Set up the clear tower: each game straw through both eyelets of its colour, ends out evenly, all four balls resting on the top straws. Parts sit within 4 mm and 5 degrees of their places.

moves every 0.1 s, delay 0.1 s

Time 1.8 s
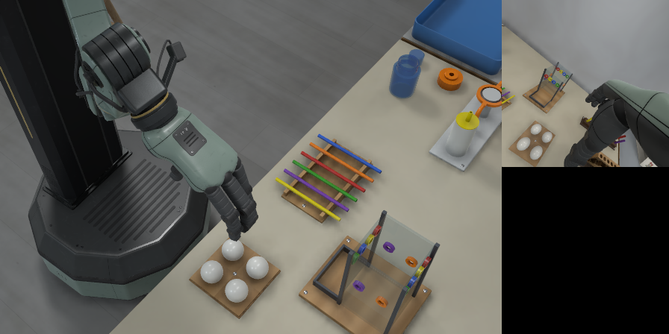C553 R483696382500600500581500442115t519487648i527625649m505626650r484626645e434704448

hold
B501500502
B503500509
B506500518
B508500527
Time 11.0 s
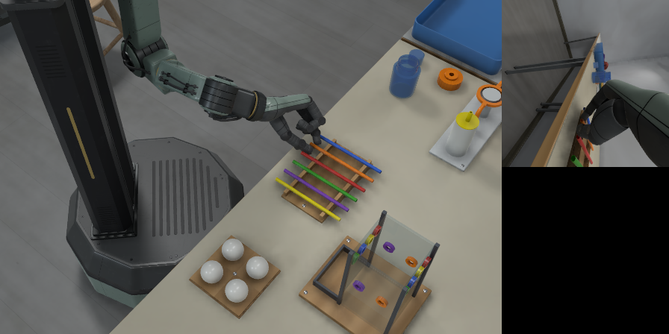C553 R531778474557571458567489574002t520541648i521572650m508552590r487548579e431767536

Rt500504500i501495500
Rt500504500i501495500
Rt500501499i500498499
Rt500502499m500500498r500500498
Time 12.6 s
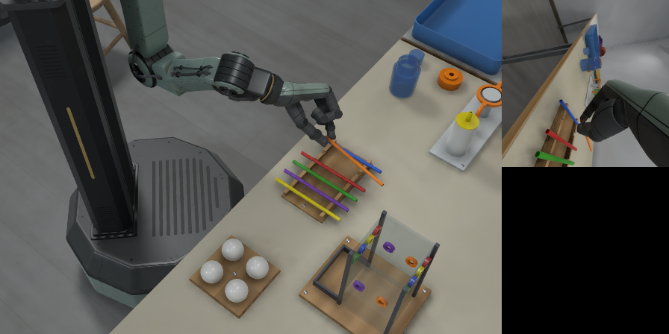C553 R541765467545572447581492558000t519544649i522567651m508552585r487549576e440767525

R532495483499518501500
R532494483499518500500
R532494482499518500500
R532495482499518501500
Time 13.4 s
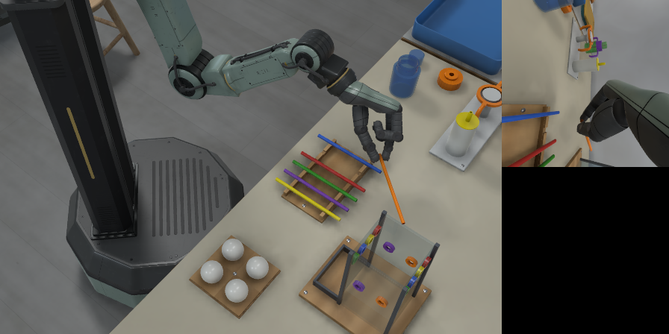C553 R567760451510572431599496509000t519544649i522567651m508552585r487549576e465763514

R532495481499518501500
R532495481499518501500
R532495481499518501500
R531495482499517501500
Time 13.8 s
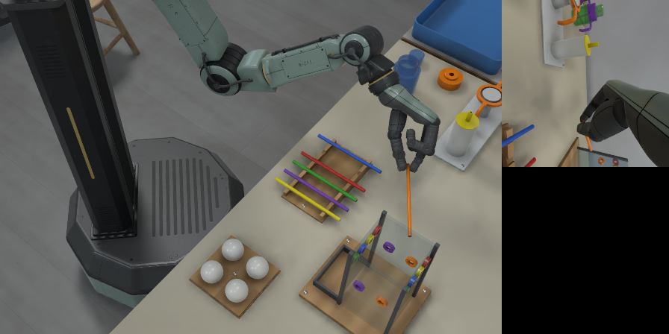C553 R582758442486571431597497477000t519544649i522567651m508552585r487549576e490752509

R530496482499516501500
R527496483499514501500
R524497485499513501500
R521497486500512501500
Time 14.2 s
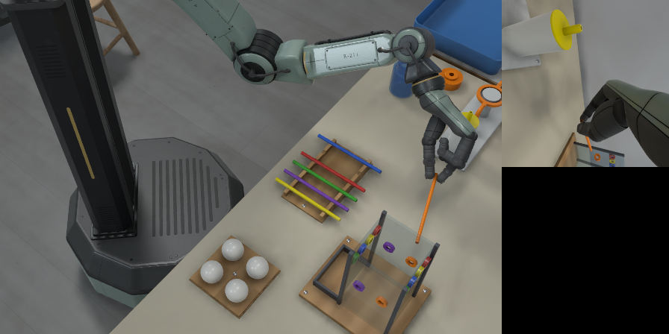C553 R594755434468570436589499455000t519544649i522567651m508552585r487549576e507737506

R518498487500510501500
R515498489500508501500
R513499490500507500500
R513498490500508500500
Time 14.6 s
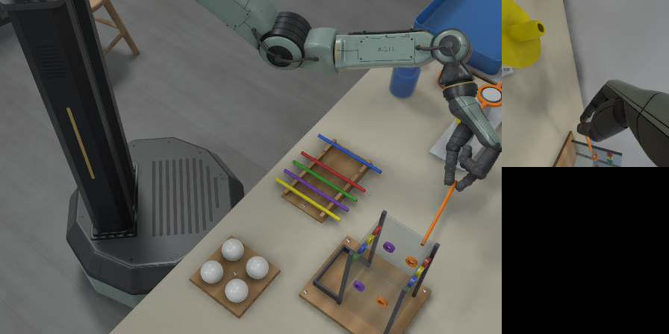C553 R600754430458569441582500443000t519544649i522567651m508552585r487549576e516726503

R509499487499507500500
R501502482499505500500
R495504482500503500500
R496501490
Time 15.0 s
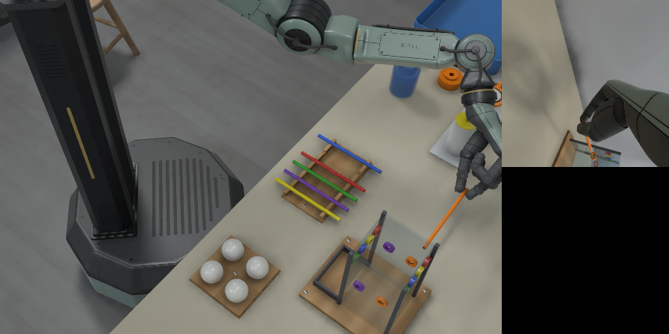C553 R603755423451569446575500433000t519544649i522567651m508552585r487549576e524712498

R499500498
R500501501500500500500
hold
hold
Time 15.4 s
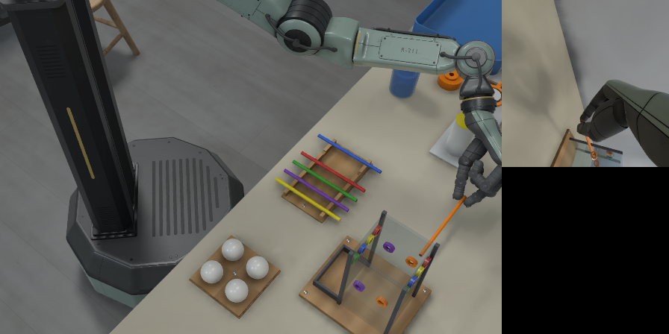C553 R602755422451569446574500433000t519544649i522567651m508552585r487549576e524712498

R494496498
R488493496500499500500
R488495494
R491498493
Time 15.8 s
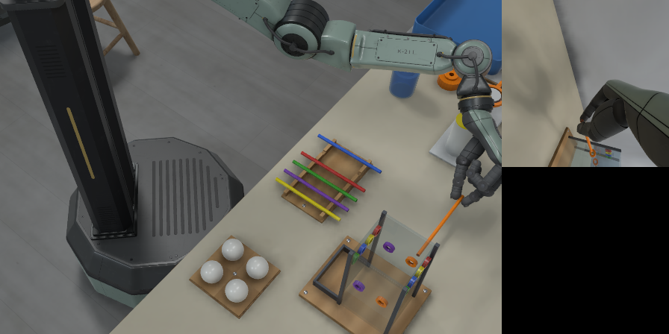C553 R600753421452569446575500434000t519544649i522567651m508552585r487549576e522716498

R494500492
R495500493
hold
hold
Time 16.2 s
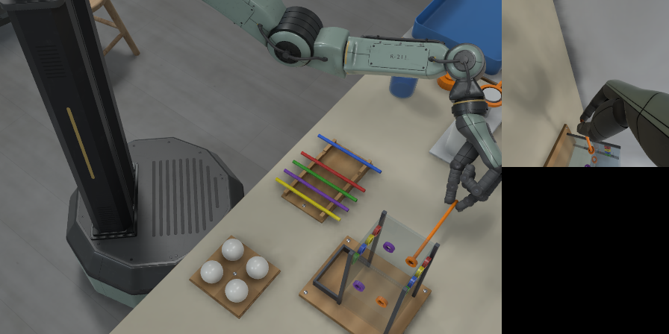C553 R597753417452569446575500434000t519544649i522567651m508552585r487549576e519719496

R500500500
hold
R499500498
R492500491
R485500482
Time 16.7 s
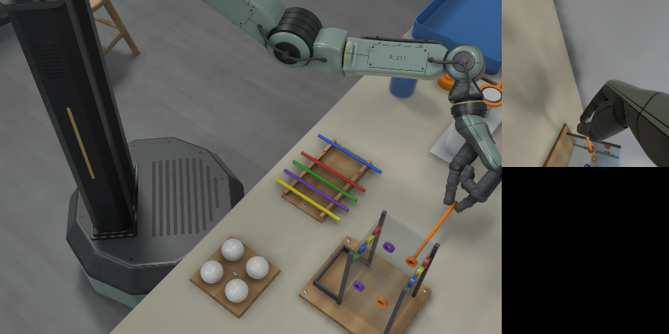C553 R597753417452569446575500434000t519544649i522567651m508552585r487549576e519719496

R479500474
R477500471
R477500472
R480500476
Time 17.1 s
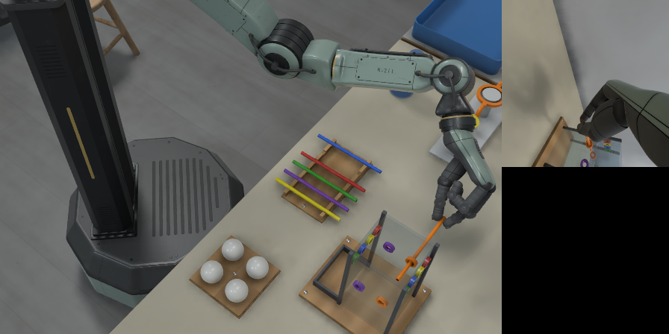C553 R587753405452569446575500434000t519544649i522567651m508552585r487549576e512725490

R485499482
R490500488
R495500494
R498500498
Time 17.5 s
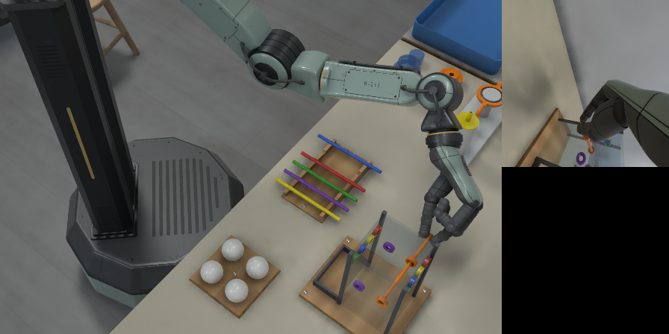C553 R581753398452569446575500434000t519544649i522567651m508552585r487549576e510727487

hold
hold
R495500494
R490500487
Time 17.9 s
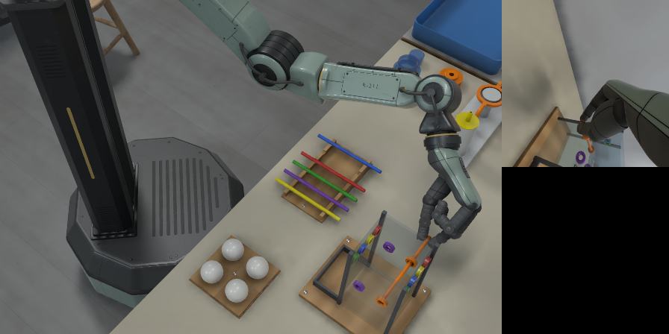C553 R581753397452569446575500434000t519544649i522567651m508552585r487549576e510727487

R488500485
R489500486
R493500493
R498500498
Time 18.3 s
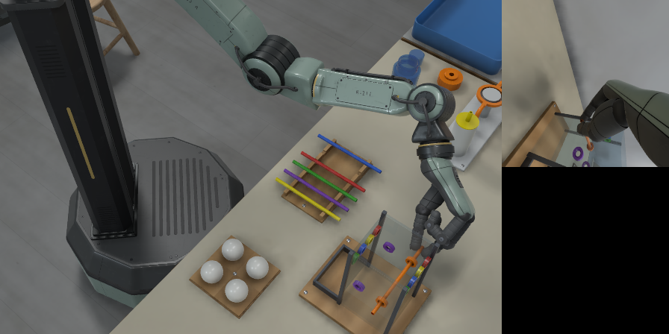C553 R576753391452569446575500434000t519544649i522567651m508552585r487549576e507728484

R500500500
hold
Rt501502499i500498499
Rt500501500i500499500
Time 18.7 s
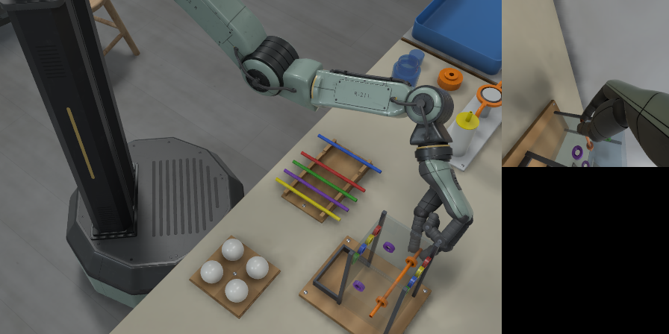C553 R575753391452569446575500434000t520544649i522567651m508552585r487549576e507728484

Rt500499500i500501500
hold
Rt500499500i500501500
Rt500499500i500502500
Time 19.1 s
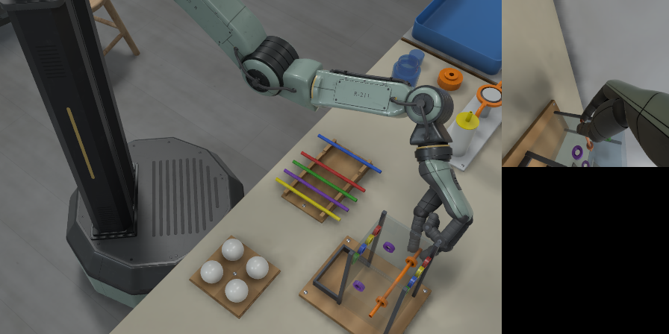C553 R575753391452569446575500434000t520543649i522568651m508552585r487549576e507728484

Rt500497500i499503500
Rt500496500i499504500
Rt500498500m500500502r500499502
Ri500501500m500500503r500499503
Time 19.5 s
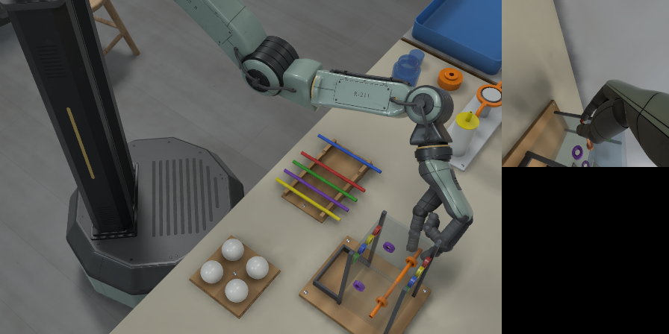C553 R575753391452569446575500434003t519540649i521572651m508552585r487549576e507728484

hold
Rm500500502r500500502
hold
Rm500500501
Rm500500501
R502500502
R510500513501499500500
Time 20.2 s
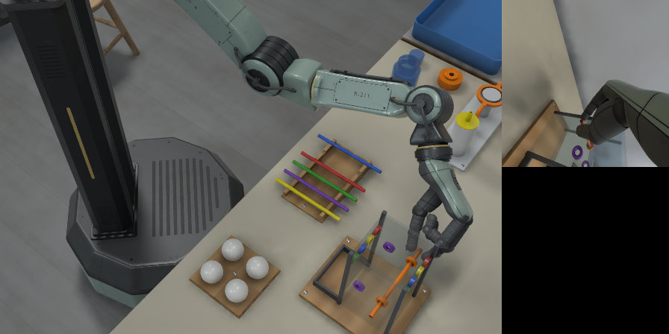C553 R576753391452569446575500434003t519540649i521572651m508552589r487548579e507728484

R516500525501498500500
R508500529500495500500
R495502528500491499500
R486503525500488499500
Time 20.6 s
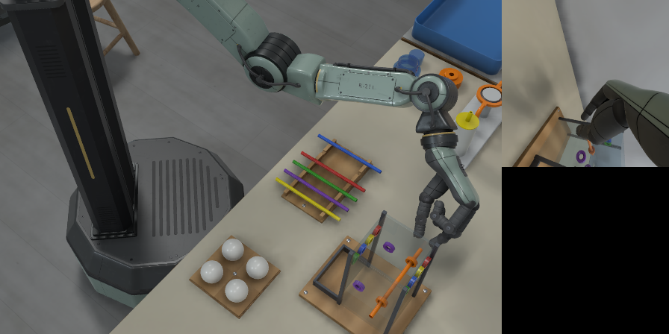C553 R580753400454569444578501437003t519540649i521572651m508552590r487548579e507730489

R480503521500487500500
R477503519501486500500
R473503520501485500500
R470504522501483499500
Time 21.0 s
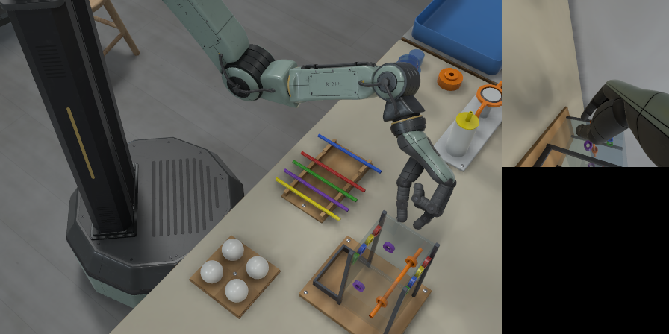C553 R571755411469570436590499457003t519540649i521572651m508552590r487548579e490748497

R468504523501482499500
R467504523500482500500
R467504523500482500500
R468504523501482499500
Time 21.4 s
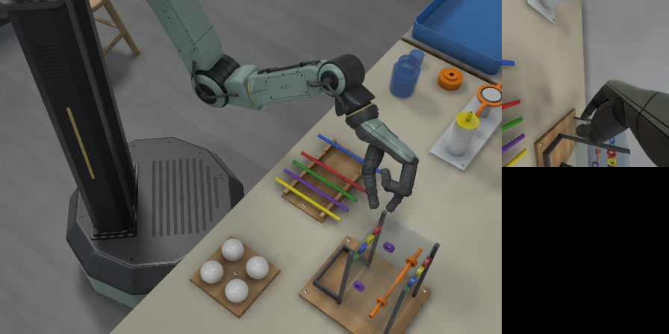C553 R558756421489571430599498483003t519540649i521572651m508552590r487548579e471759504

R468504523501482499500
R468504522501482500500
R468504522501482500500
R468504522501482499500
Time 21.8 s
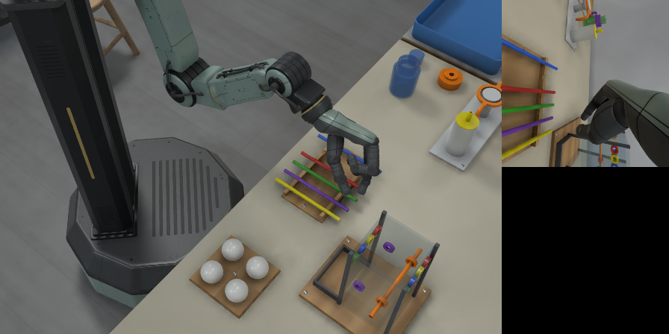C553 R545758431510571430599497512003t519540649i521572651m508552590r487548579e455765511

R468504522501482499500
R468504522501482500500
R468505522501482500500
R468505521501481499500
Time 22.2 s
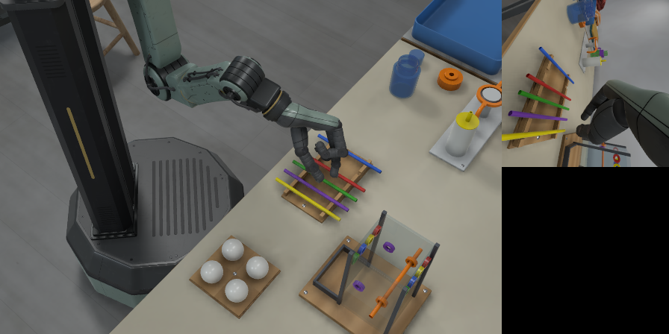C553 R532760442530571436592496539003t519540649i521572651m508552590r487548579e444767519

R469504521501481499500
R469504521501482500500
R471509520501482500500
R474516518501483500500
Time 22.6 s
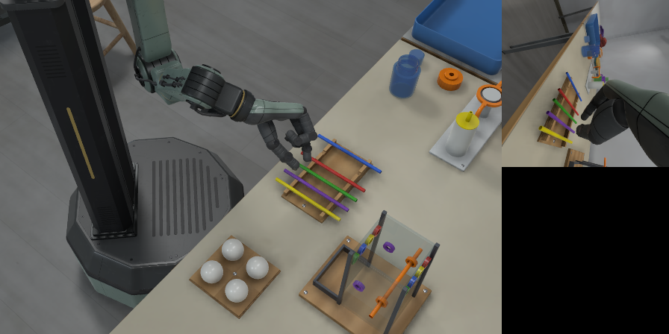C553 R519762452548571448577494563003t519540649i521572651m508552590r487548579e439767525

R483523511501488500500
R494527502501494500500
R500520498
R501508499
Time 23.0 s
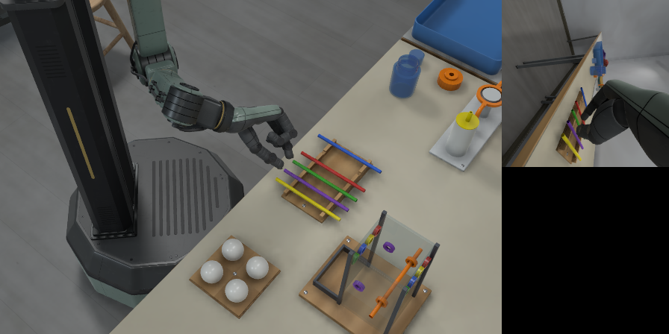C553 R514772456556571457567492574003t519540649i521572651m508552590r487548579e438767528

R500501500500500501500
hold
hold
hold
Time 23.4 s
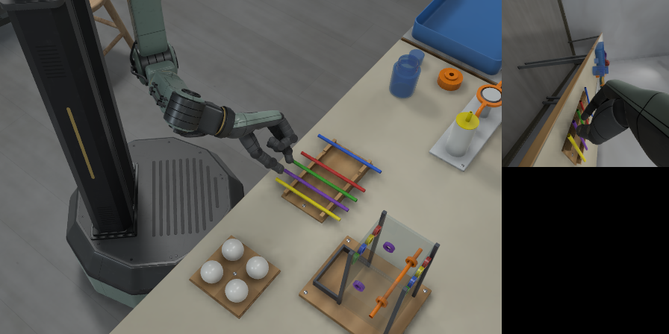C553 R514772456555571457567493574003t519540649i521572651m508552590r487548579e438767528

R503506498
R505512497
R505513497
R503511498
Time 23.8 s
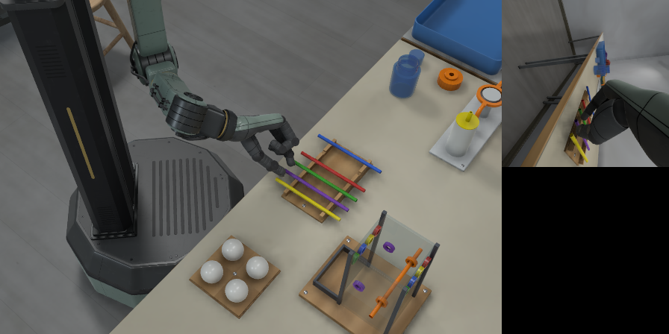C553 R515775455555571457567493574003t519540649i521572651m508552590r487548579e438767528

R502506499
R501502500
hold
hold
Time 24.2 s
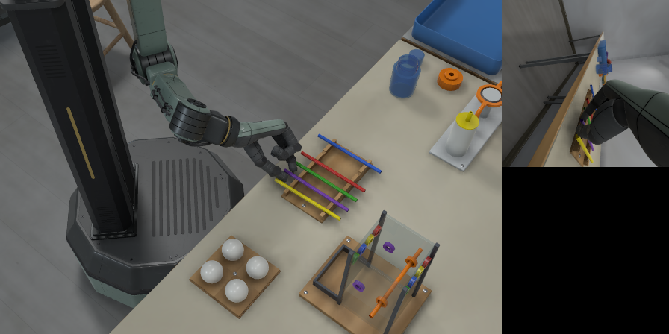C553 R516778455555571457567493574003t519540649i521572651m508552590r487548579e437767529

hold
Rt500505500i501495500
Rt500506500i501493500
Rt500506500i501493500
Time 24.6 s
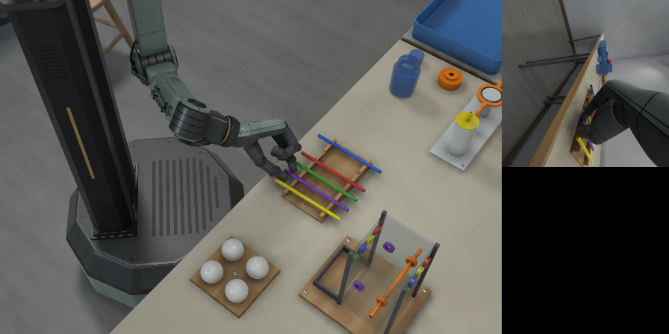C553 R516778455555571457567493574000t519542649i522570651m508552590r487548579e437767529

Rt500502499i500495499
Rt500504498m500500498r500500499
Rm500500497r500500498
Rt501504499m500500497r500500497
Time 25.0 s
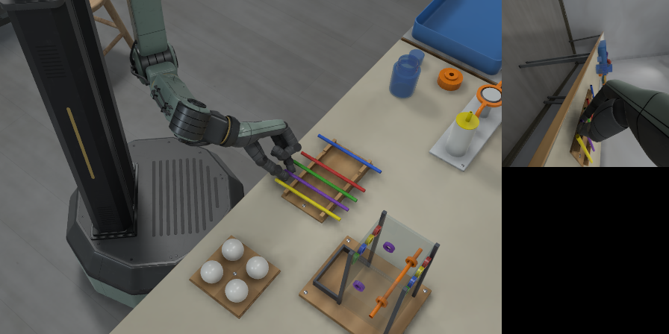C553 R516778455555571457567493574000t519544649i522567651m508552588r487548579e437767529

Rm500500497
hold
hold
R501485499r500501499
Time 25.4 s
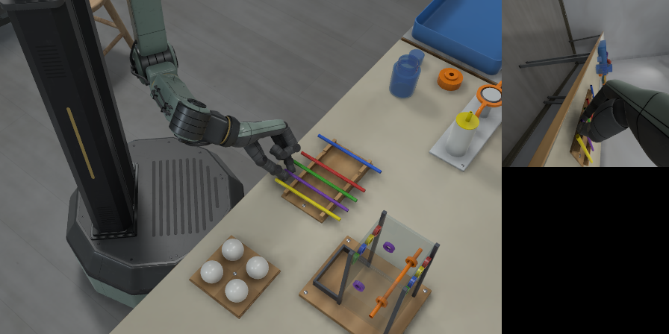C553 R516778455555571457567493574000t519544649i522567651m508552585r487548576e437767529

R504470499500502500500
R515471497499508500500
R525479495500514501500
R531486494500517501500
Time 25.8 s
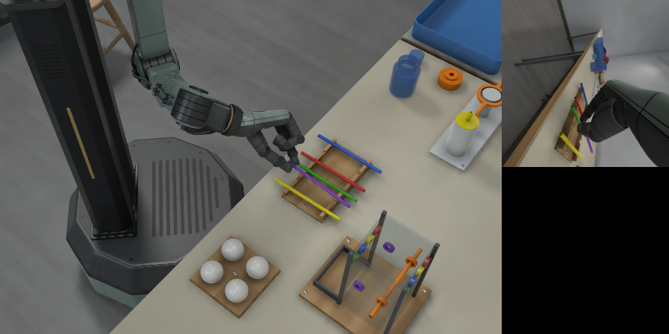C553 R519769454553571453571494570000t519544649i522567651m508552585r487549576e439767525

R534491493499517500500
R534494493499518500500
R534495493499518500500
R534495493499518500500
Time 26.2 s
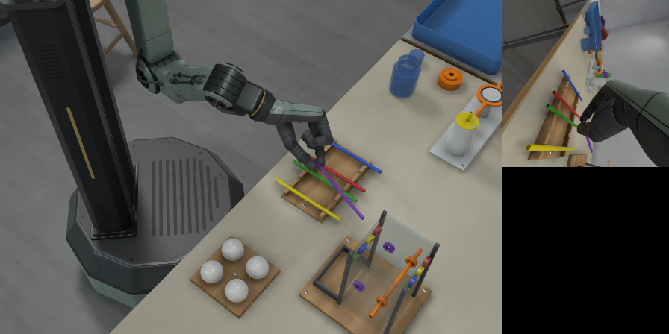C553 R533764450537572441587495549000t519544649i522567651m508552585r487549576e442767522

R534495493499518500500
R535494493499518500500
R535494492499518500500
R535495492499518501500
